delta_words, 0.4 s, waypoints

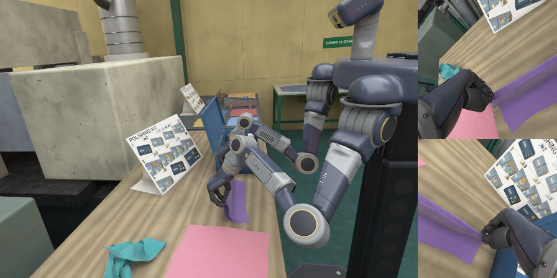R 51 520 976, 15 99 -3, -98 15 16, 0, tips 14 38 125, 22 51 126, 2 49 126, -13 47 122, -28 49 109. L 10 520 738, 15 99 -3, 98 -15 -16, 0, tips 15 -42 122, 22 -47 124, 3 -50 127, -12 -47 121, -28 -49 109. Base. Camera 603, -3 35 94, 100 8 0

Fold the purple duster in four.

R left 31 down 23 away 7 tipright 1t507541477i496476488m504488493r500501500l500500500 L left 31 down 23 away 4 tipright 1t506469483i497520489m503514492r500499500l500500500 B500501500
